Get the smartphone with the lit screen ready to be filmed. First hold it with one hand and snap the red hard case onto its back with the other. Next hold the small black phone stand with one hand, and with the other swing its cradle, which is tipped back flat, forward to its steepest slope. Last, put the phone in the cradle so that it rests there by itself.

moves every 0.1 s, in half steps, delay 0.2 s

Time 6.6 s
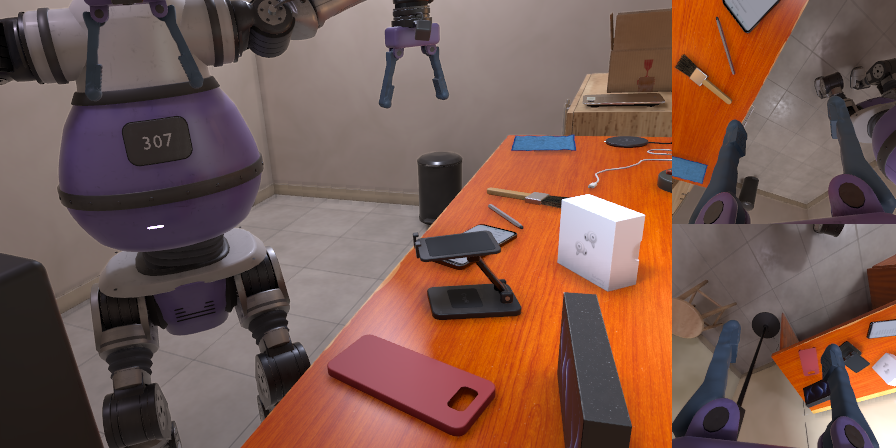C522 R439516404500600500594500534100e360474410 L529538485500600500406500466100e533476565

hold
R507502495502508496500 L502500496500504500500
R519506489506520491500 L505500489500508500500
R528510484510528486500 L509502484500512500500
R532512483510530483500 L510502483500516500500
R530512484510532483500 L509502482500516500500
R530512484510532483500 L511500480500516500500
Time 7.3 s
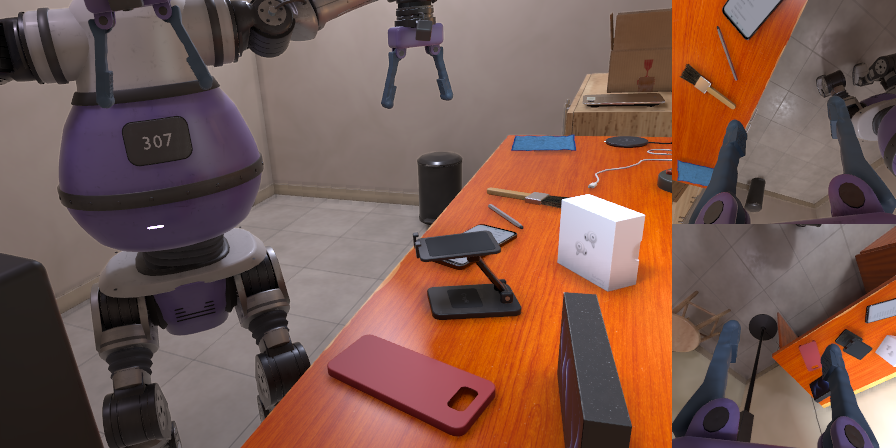C522 R444517402508600505598491518100e361477410 L530538483500600500404500473100e535479563

R531510481511530485500 L511500480500518500500
R531510481511532485500 L512500482500516500500
R532512483510532483500 L509502482500516500500
R531510481509532484500 L509502482499516498500
R530510480509532484500 L512502482499516498500
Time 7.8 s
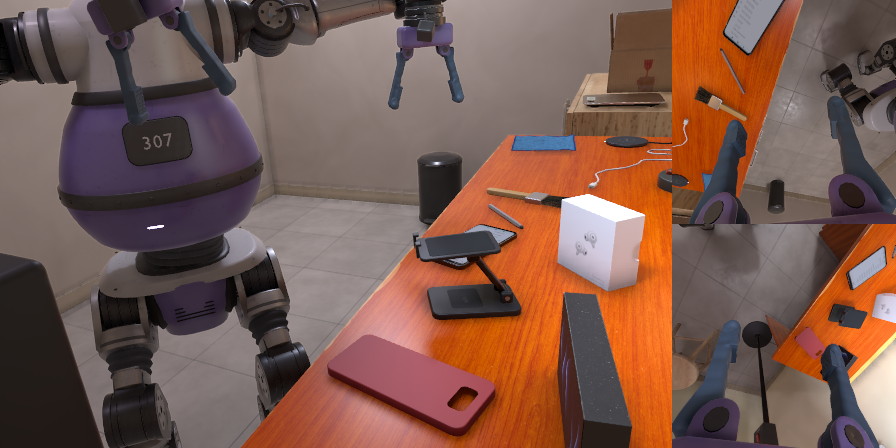C522 R452520397525596511596476486100e362482408 L533538478500600500401500489100e539489558

R531510481510532483500 L512500482500516500500
R531510481510530483500 L509502482500516500500
R531510481510530483500 L509502482500516500500e504540473
R531510481510532483500 L509500482500516500500e503524476
R530510480510532483500 L511500480500516500500
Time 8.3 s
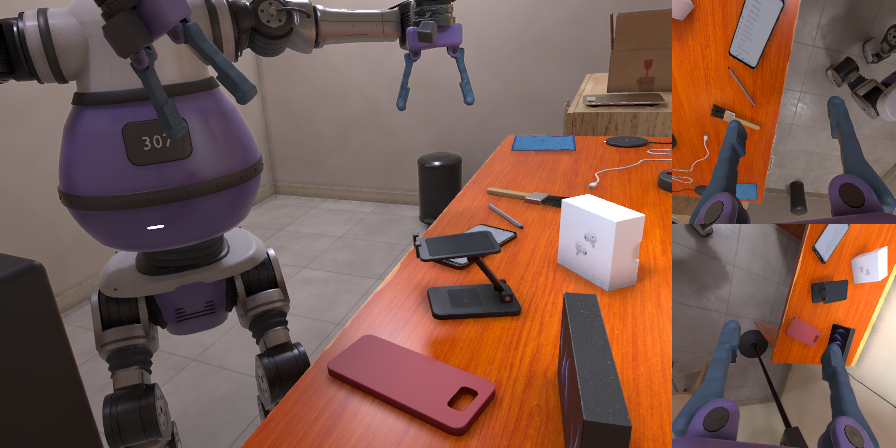C522 R461523392542590510583466456100e362487407 L536539473500600500400500505100e542506550

R530510480509532484500 L511502480500516500500
R530510480509532484500 L510502483500516500500e501512477
R529510482510532483500 L510500483500516500500e502506482
R531510481510532483500 L509500482499516498500e501508480
R530510480510532483500 L509502482499516498500e501506480
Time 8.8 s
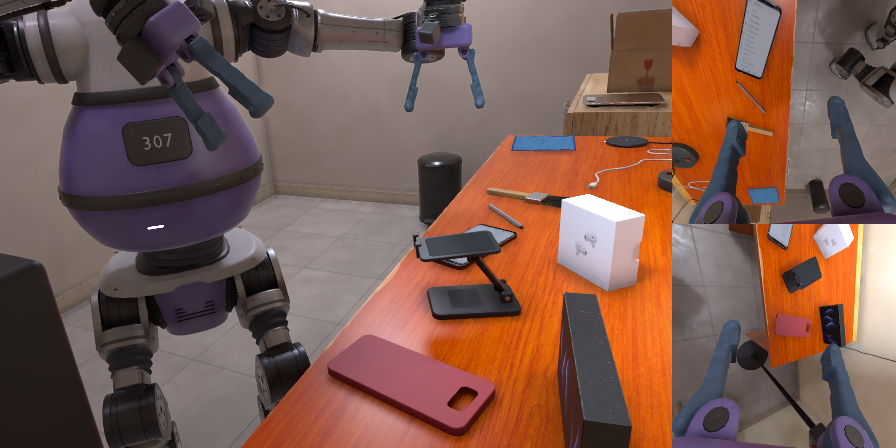C522 R470526387557582502559461429100e362491407 L539539468499600500402499520100e543512543

R530510480510532483500 L511502480500518500500e501506480
R530510480509530484500 L511500480500516500500e501504480
R530510480509530484500 L509500482500516500500e501500484
R531510481510532483500 L510502483500516500500e501500484
R530510480511532485500 L512502482499516498500e500500483
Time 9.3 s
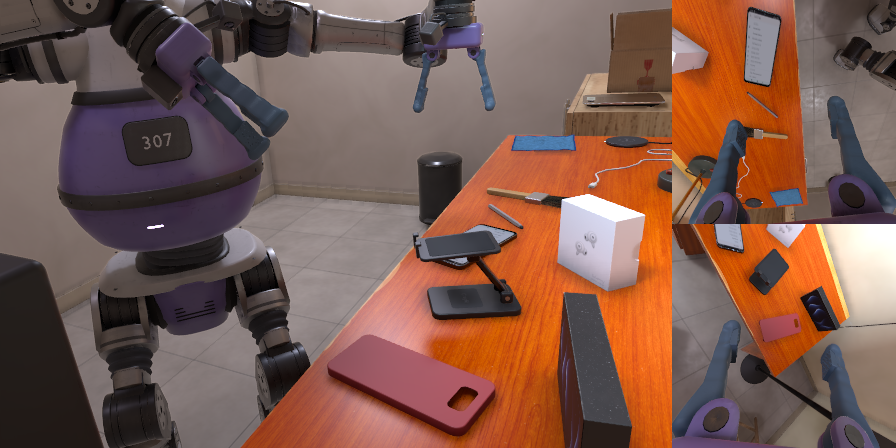C522 R478529381568572491528462412100e363495407 L542539462499600500407500536100e543514537

R530510480511532485500 L511500480499516498500e500500483
R528510481510532483500 L509500482500516500500e500500483
R527510479510532483500 L510502483500516500500e500498483
R529510478510532483500 L511502480500516500500e500498483
R530510480509532484500 L511500480498516501500e500496483
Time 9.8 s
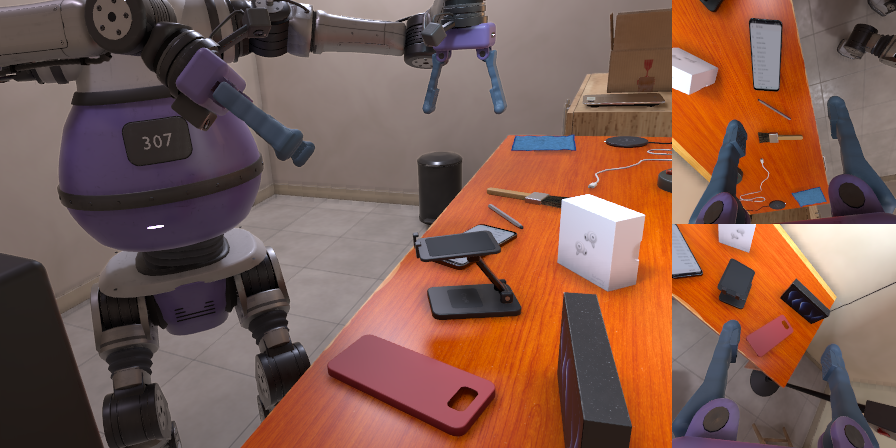C522 R486532376574563476494471405100e368497408 L545539457500600500414500550100e543514532

R528510481509532484500 L509500482498516501500e500496483
R527508479510532483500 L510502483499516498500e501492487
R527510479511532485500 L511502480499516498500e500494483
R529510478511532485500 L511500480500516500500e499498481
R529512478510534483500 L510500483500516500500e500494486
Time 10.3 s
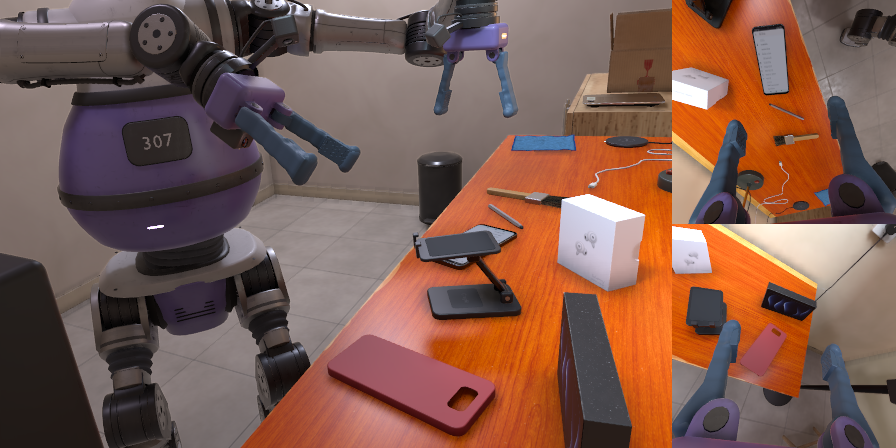C522 R495534370573555460462483409100e376499412 L548540452500600500423500563100e543513528

R526510482509532484500 L510500483500516500500e500492486
R525508483509530484500 L509500484500514500500e499494488
R517506486507522488500 L505502489499510498500
R507504493 L502502496
hold
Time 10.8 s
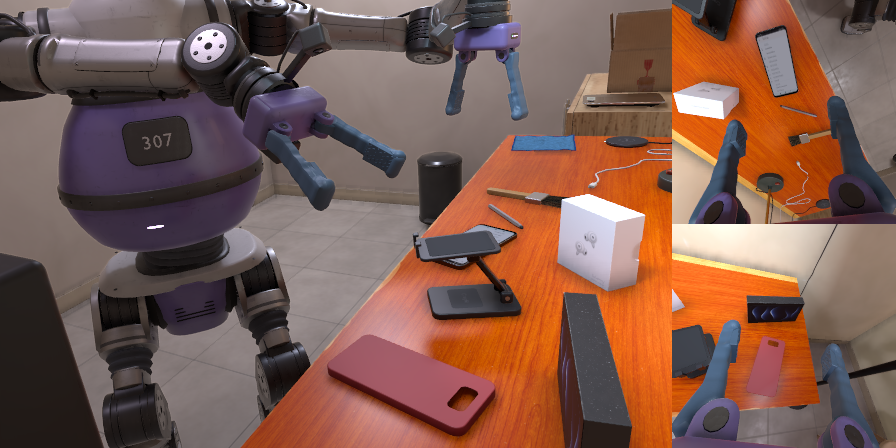C522 R502537365566550444436499423100e389503420 L551540447499600500432500574100e543511523

R500500500500500500500
hold
R501502502 L500502500
R498512501e500508500 L500512500e502510499
R500526500e500522500 L500526500e500526500
R502536499e500536500 L500536500e500536500
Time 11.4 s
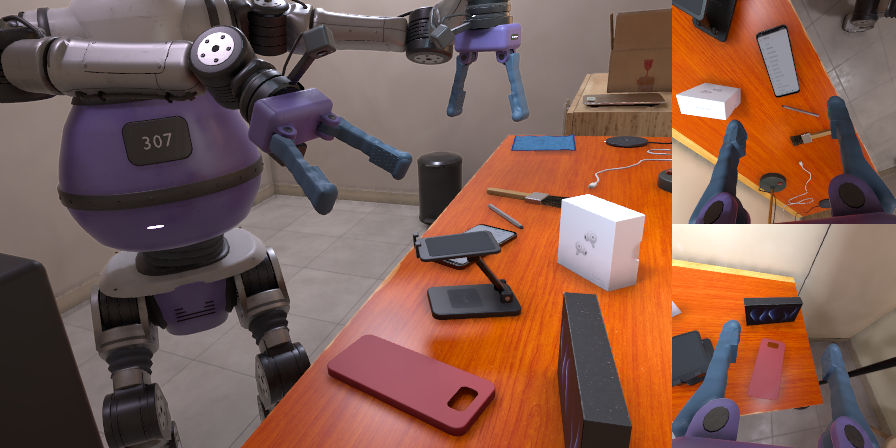C522 R502538364565550443434500425100e391504421 L551540447500600500433500574100e543511523

R501544502e500544500 L500544500e500542500
R500550500e500546500 L500550500e499544503
R499548498e500544500 L500548500e500544500
R500544500e500544500 L500542500e500542500
R500540500e500540500 L500540500e500540500
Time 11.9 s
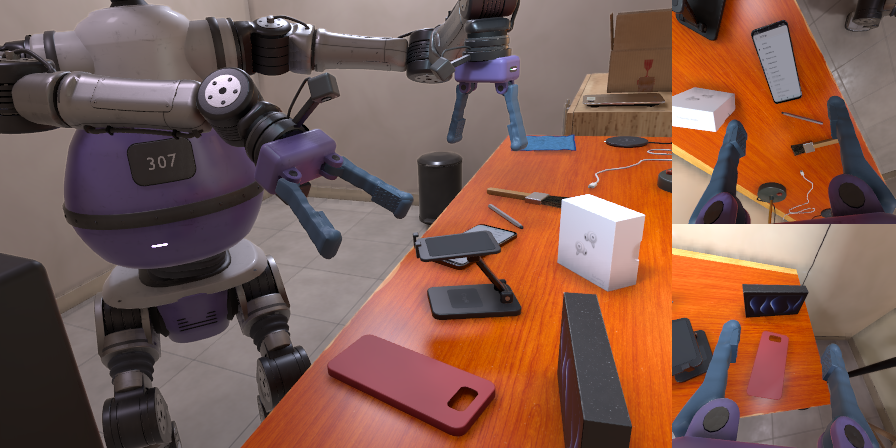C522 R502550364565550443434500425100e391514421 L551552447500600500433500574100e543521523

R500540500e500540500 L500540500e500540500
R500540500e500542500 L500540500e500542500
R500540500e500540500 L500540500e500540500
R500540500e500540500 L500540500e500540500
R500542500e500542500 L500542500e500542500
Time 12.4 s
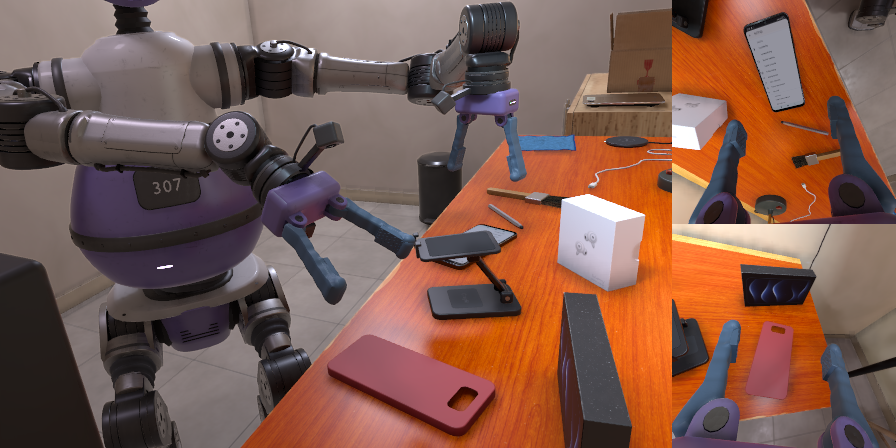C522 R502562364565550443434500425100e391525421 L551564447500600500433500574100e543533523

R500542500e500542500 L500542500e500542500
R500538500e500540500 L500538500e500540500
R500538500e500538500 L500538500e500540500
R500538500e500538500 L500538500e499540498
R500532500e500534500 L500532500e500536500
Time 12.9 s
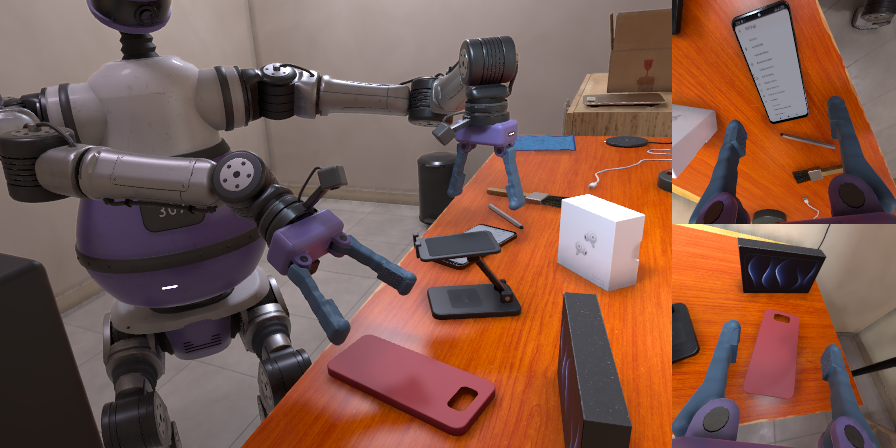C522 R502573364565550443434500425100e391537421 L551575447500600500433500574100e543544523

R500522500e499526498 L500522500e501528497
Re499514498 Le501514497
hold
hold
hold
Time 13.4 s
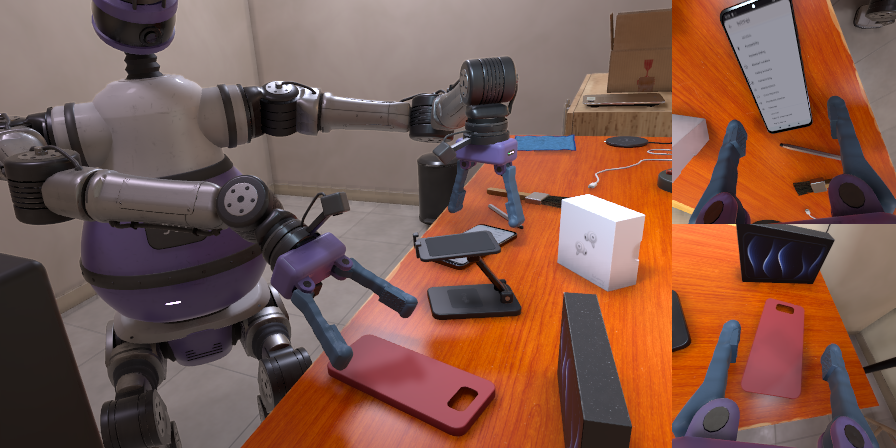C522 R503579364565550443434500425100e391545421 L551581447500600500433500574100e543552523

R500502500
R502502499500500500494 L500504500500500500494
R507514493 L501518502
R515530487 L501532502
R514536488 L501536502
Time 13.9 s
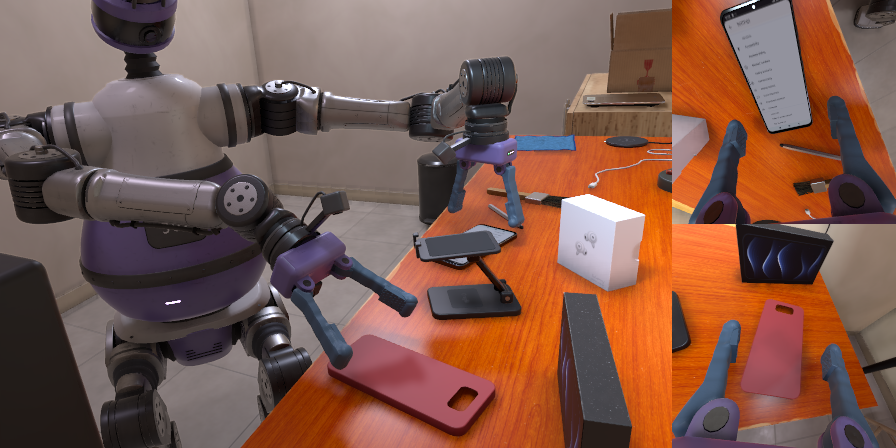C522 R503579364565550443434500425096e391545422 L551582447500600500433500574100e543552523

R508534494 L500534500
R502528496 L500526500
R502522499 L500518500
R500512500 L500508500
L500504500
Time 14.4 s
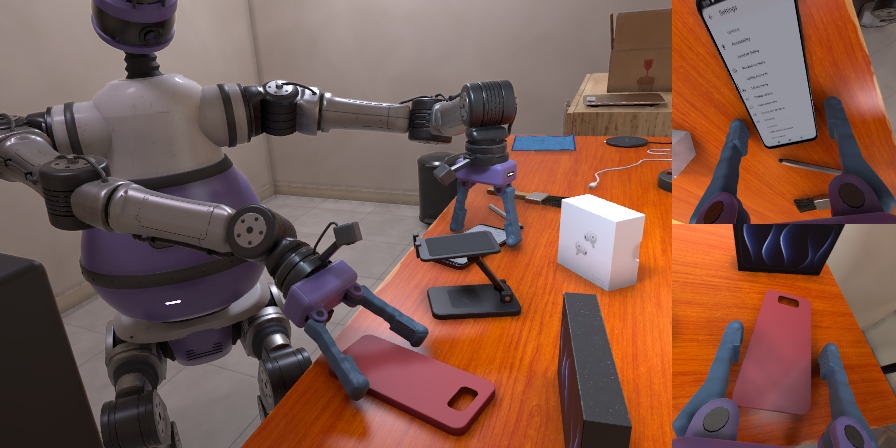C522 R505588362565550443434500425094e397550428 L551590447500600500433500574094e543554525

hold
hold
R500502500500500500478 L500500500500498500475
hold
hold
hold
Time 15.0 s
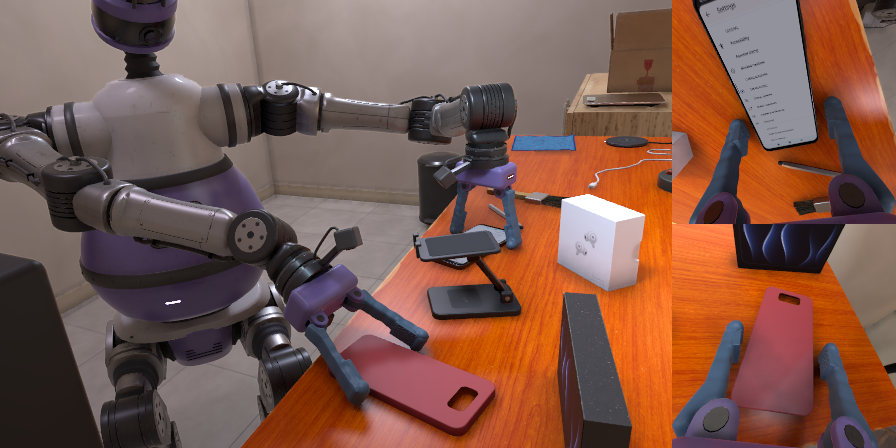C522 R505589362566550443434500424094e398551428 L551591447500600500433500574091e543555525

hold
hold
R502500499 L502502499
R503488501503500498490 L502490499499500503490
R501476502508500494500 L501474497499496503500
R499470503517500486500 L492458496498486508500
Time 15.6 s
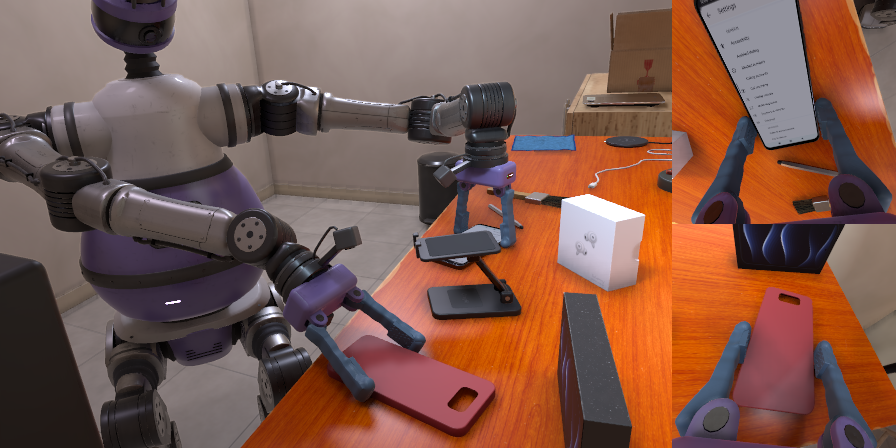C522 R505589362566550443435500424079e398551428 L551591448500600500432500574075e543554525

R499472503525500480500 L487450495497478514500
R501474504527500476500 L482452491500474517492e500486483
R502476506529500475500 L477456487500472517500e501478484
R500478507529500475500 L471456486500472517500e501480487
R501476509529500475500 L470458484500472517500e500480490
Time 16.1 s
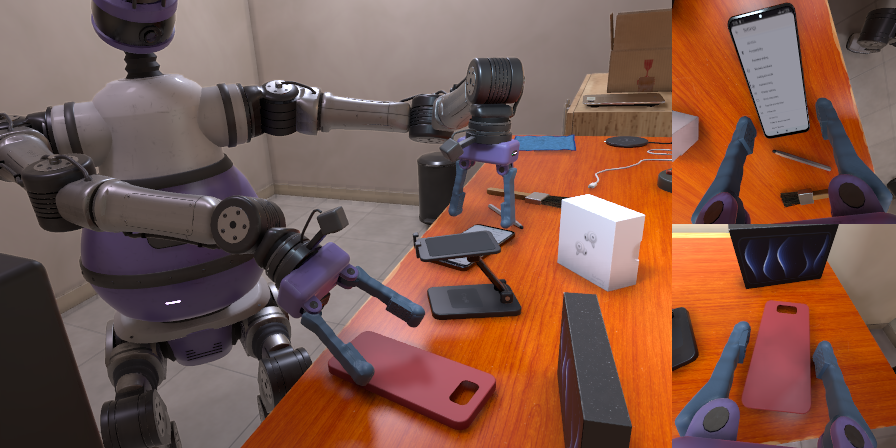C522 R506581363572549452436523427080e394549424 L549580446490599498423494563076e543552522

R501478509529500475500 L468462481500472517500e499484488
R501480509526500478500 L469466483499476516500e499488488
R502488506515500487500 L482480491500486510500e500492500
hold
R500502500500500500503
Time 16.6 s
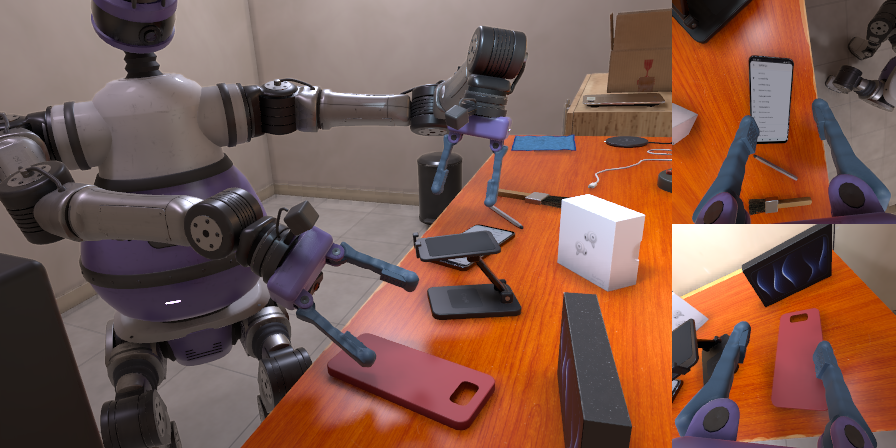C522 R506575365583543465445556438079e388551420 L540569441476597493411481541068e543547518

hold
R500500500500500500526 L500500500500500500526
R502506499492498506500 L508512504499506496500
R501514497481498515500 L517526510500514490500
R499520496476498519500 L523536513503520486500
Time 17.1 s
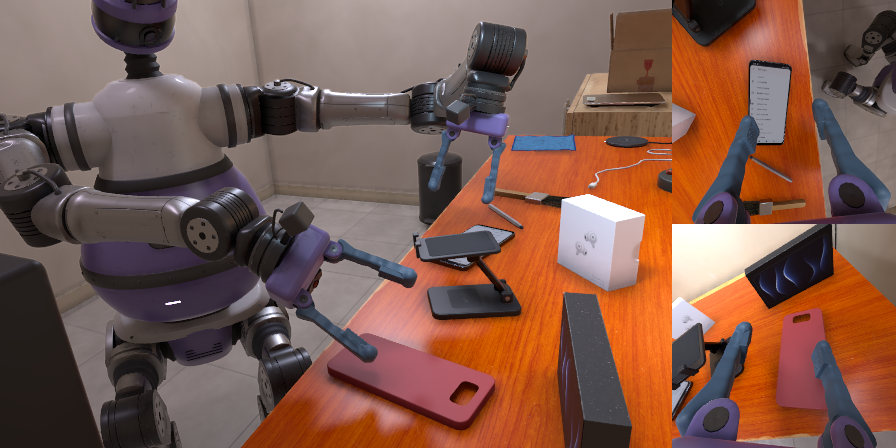C522 R506575365584543466446558439086e388551420 L540568441474596492410479539069e543547518

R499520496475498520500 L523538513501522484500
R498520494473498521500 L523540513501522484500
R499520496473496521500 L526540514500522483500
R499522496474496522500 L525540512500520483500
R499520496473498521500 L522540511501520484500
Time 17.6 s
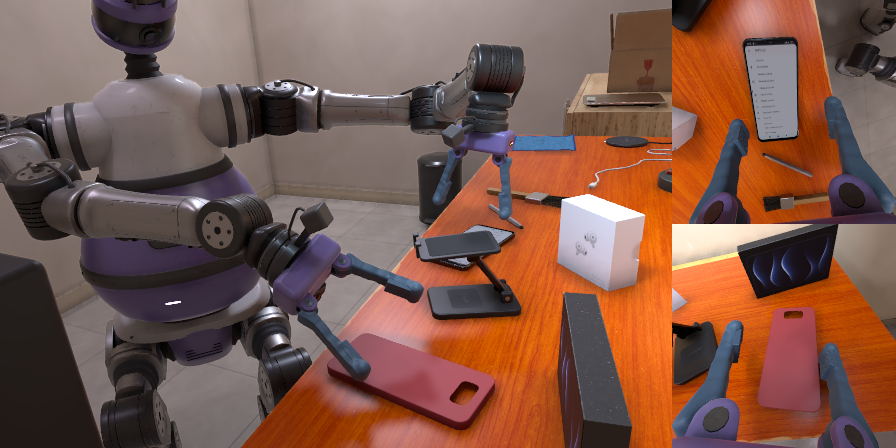C522 R506580364577548458440533428095e391550422 L545577444486599497417490554094e544548522

R501518497475498520500 L517538510501518487500
R498520497478498517500 L511534505500514490500
R499522498486498512500 L504528502501508494500
R499524498 L503520501
R501516502 L500512500
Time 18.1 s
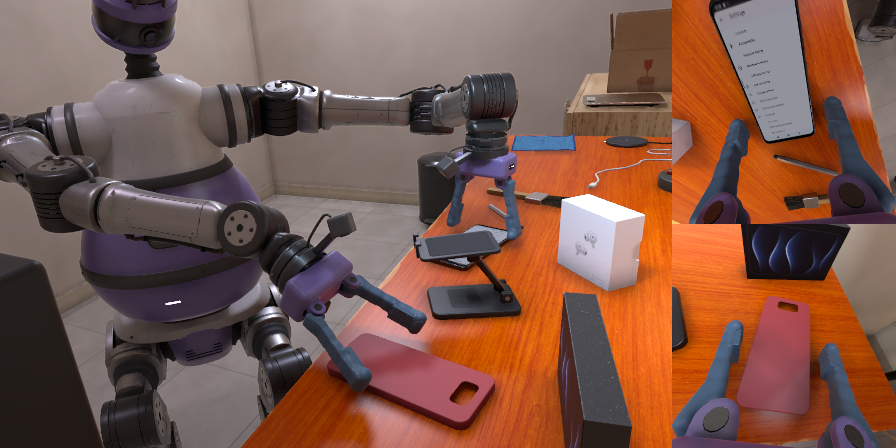C522 R506585363569550448438503421095e395550425 L551588447499600499427499568094e544550526

R501506502 L500504500
hold
hold
R500500500500500500477 L500500500500500500474
hold
hold
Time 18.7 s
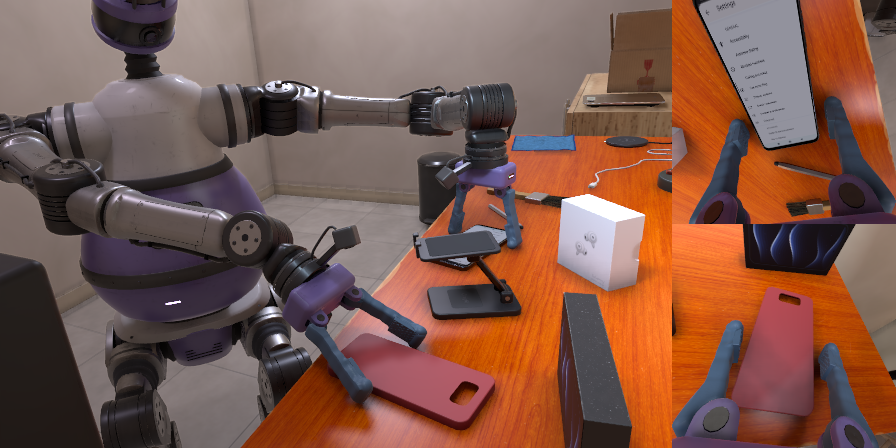C522 R506589363568550447439500421095e396551427 L551591447499600500428500569094e544551526

hold
hold
hold
R500500500500500500490 L500502500
R500490500502500499500 L500492500
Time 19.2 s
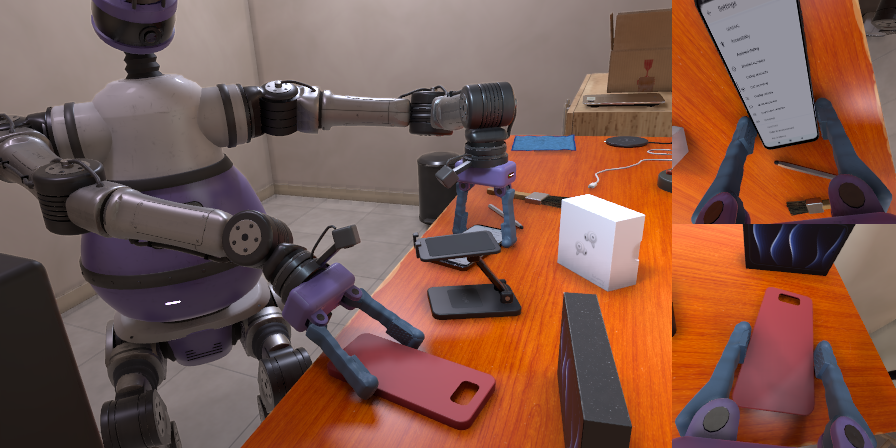C522 R506588363568550447439500421078e396551427 L551591447499600500428500569075e544550526

R500476500507500495500 L500476500499498503490
R499470503515500487500 L493460497498488508500
R499474503524500481500 L488452493499480513500
R499476503529502478500 L482452491499476516500
R502476506530502477500 L478452489497474517500
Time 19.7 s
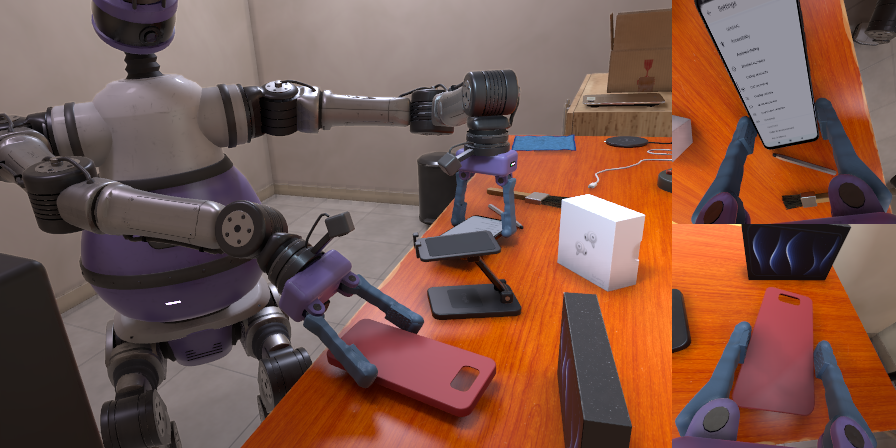C522 R506584363572550451439511422078e394550425 L550585447495600499424497564075e544550525

R503476508529500475500 L474454486497472517500
R501476509529500475500 L470456484498472518500
R498476508529500475500 L468458481498474518500e499492484
R500476510530500477500 L466460482498474518500e499488488
R502478511530500477500 L466462482498474518500
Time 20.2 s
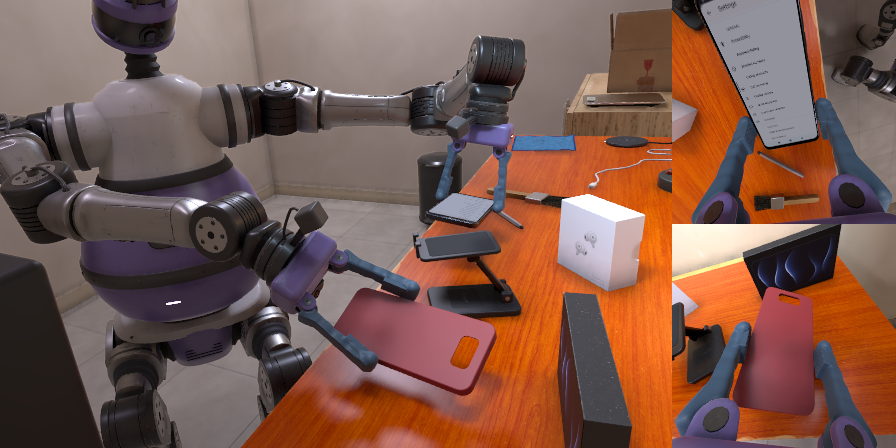C522 R506577365582545464444546431078e389551421 L543572443480598494411485543075e544548521

R502478513529502475500 L465462480497474517500
R501478512529502475500 L464464479499474516500
R500476510530500477500 L464464479500472517500
R500478514530500477500 L465464478498472518500
R500478514529502475500 L466466475495474518500
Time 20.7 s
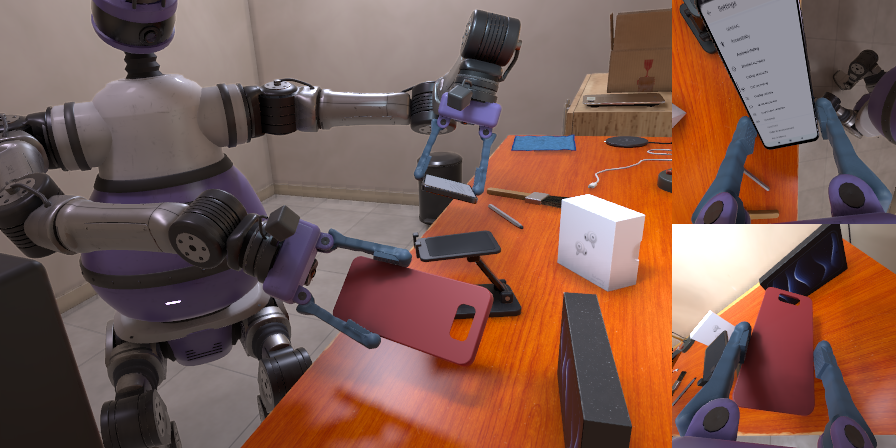C522 R506571368591534475458575449078e385555419 L533562438468594486406471519075e543546517

R499478513529500475500 L465466473497474517500
R500476514529500475500 L466466472498474518500
R500478514529502478500 L469468468497474517500
R500478514529500478500 L470470467497474517500
R499478513529500475500 L471470464497474517500
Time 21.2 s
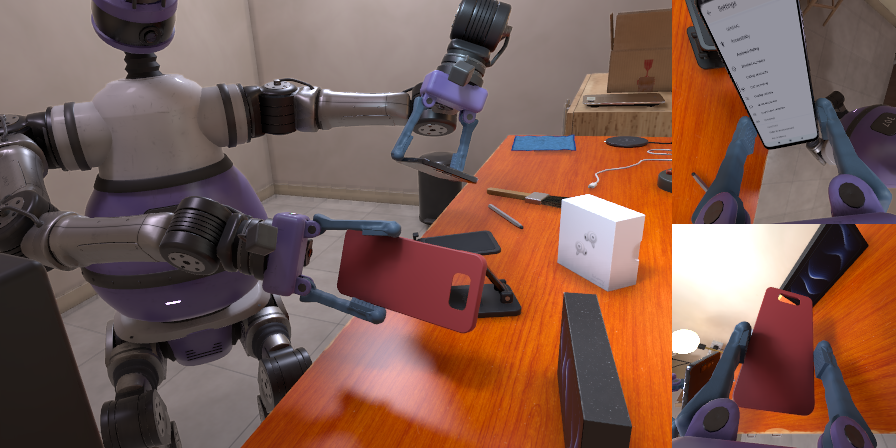C522 R506564372596519482477594475078e382561418 L524553430458587474411455496075e543546514

R499478516529502475500 L473472460497472517500
R499478516530502477500 L476474458498472518500
R500478514530500477500 L478476457498474518500
R500478514529500475500 L480480456497474517500
R500480514529502475500 L481480455497474517500
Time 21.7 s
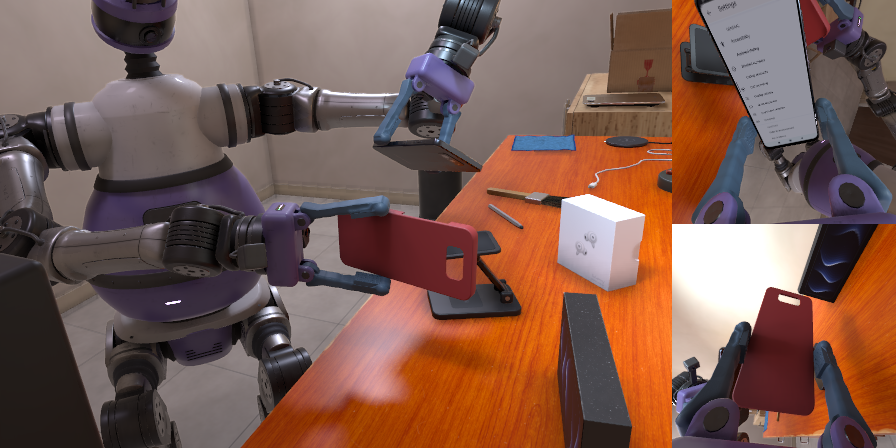C522 R506558376599503484498600504078e380567419 L516545419452579461423441475075e541546509

R500478514529502475500 L482482452497474517500
R500478514529500475500 L485484450497472517500e495494486
R500478514529500475500 L483484451497472517500e494498485
R500478514529502478500 L484484452497472517500e493502483
R500480514529502478500 L483490451497474517500
